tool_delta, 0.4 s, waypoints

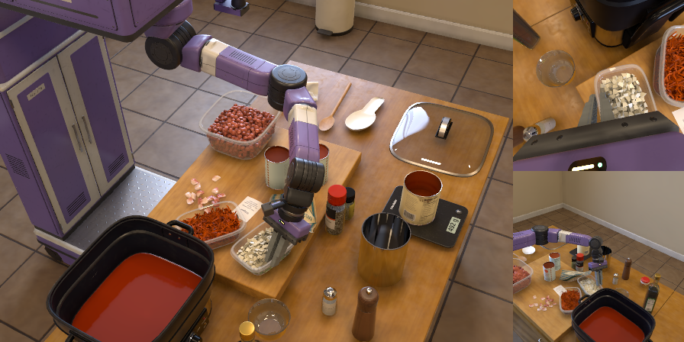R -9 1229 956, -32 92 -21, -68 -7 73, 9. Camera 1329, -3 69 72, 100 4 0

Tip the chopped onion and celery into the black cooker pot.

R510494499502500495491
